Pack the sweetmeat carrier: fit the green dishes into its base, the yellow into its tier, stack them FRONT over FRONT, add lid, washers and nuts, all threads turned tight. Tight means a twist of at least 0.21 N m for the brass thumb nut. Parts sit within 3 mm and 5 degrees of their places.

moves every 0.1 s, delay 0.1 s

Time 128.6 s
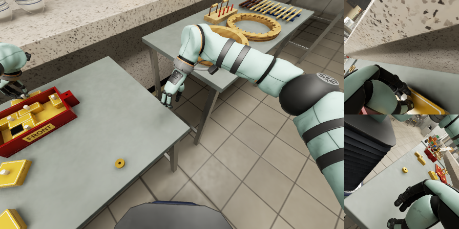C557 R502593331500600500427500432022t513522604i520557605m505557605e573554302 L344607352500600500597500526007t513471604i520453605m506450605e392546288

Lt500493498
L502496498
L502488498m499504499
L502479497500501500500
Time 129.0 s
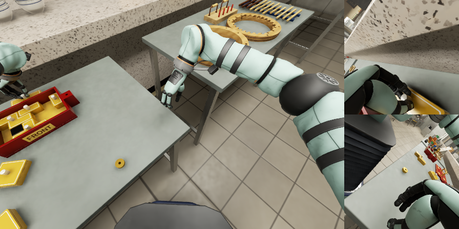C557 R502593331500600500427500432022t513522604i520557605m505557605e573554302 L344605352500600500597500526007t513471604i520453605m505450605e391545287

L502467495500503500500i500504499
L503459490500506500500m500504498
L505466479500516500500
L507479468500527500500
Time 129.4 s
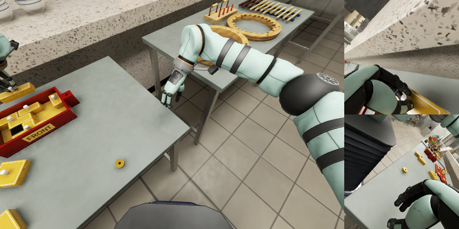C557 R502593331500600500427500432022t513522604i520557605m505557605e573553302 L344592349500600500598500518006t513471604i521453606m505451605e386538282

L508488460500533500500
L509494458500536500500
L510497458499537499500
L510498458499537499500
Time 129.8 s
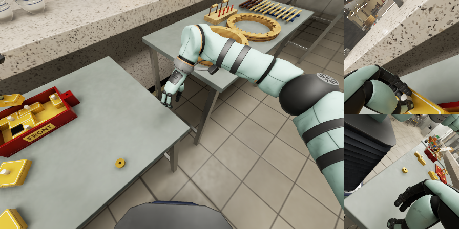C557 R502593331500600500427500432022t513522604i520557605m505557605e573554303 L348589330499600500592501461006t513471604i521454605m505451605e372525248

L510499458500536499500
L509501459499536499500e503486451
L508502462499533499500
L507504467500529499500
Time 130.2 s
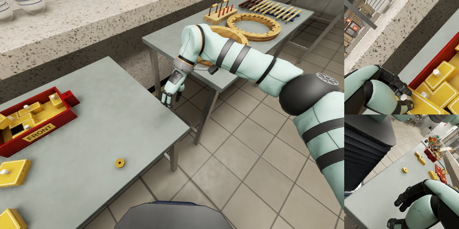C557 R502593332500600500427500432022t513522604i520557605m505557605e572554303 L352589315499600500564501423006t513471604i521454605m505451605e372518230

L505503475500522500500
L503502483500515500500
L502501491500508499500
L501499496500503499500
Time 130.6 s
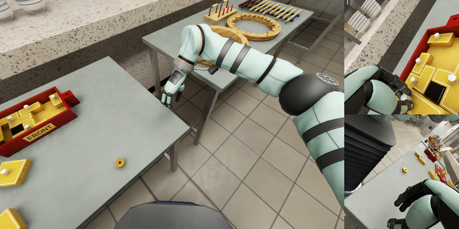C557 R502593332500600500427500432022t513522604i520557605m505557605e572554303 L353591306499600500538501407006t513471604i521454605m505451605e375516218

hold
hold
hold
hold
hold
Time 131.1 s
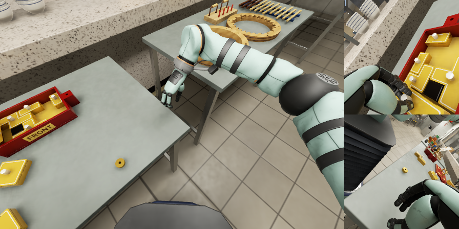C557 R502593332500600500427500432022t513522604i520557605m505557605e572554303 L353591305499600500537500407006t513471604i521454605m505451605e375516217

L501499500
hold
hold
hold
L501498500501500502500
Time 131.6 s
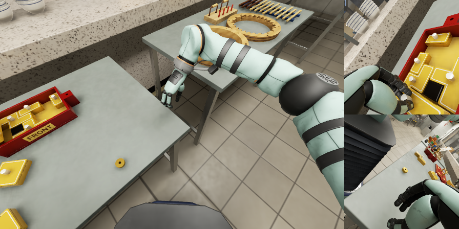C557 R502593332500600500427500432022t513522604i520557605m505557605e573554303 L353592306499600500537500407006t513471604i521454605m505451605e375516218

L501499501502499504500
L502499501
L502500500501500501500
L501503499
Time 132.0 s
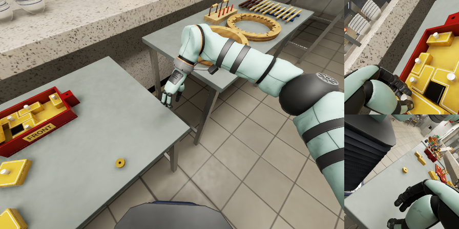C557 R502593332500600500427500432022t513522604i520557605m505557605e572554303 L353592306496600502538503408006t513471604i521454605m505451605e375516218

L500505498
L500506497
L501508497
L501510497
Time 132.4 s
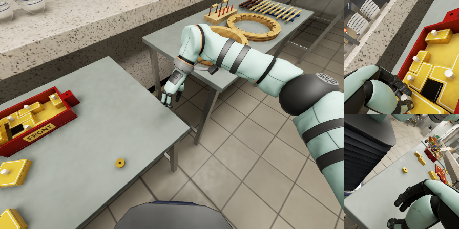C557 R502593332500600500427500432022t513522604i520557605m505557605e572554303 L353596306496600502538504407006t513471604i521454605m505451605e375516219

L501511498
L501512499
L501512499
L501509499
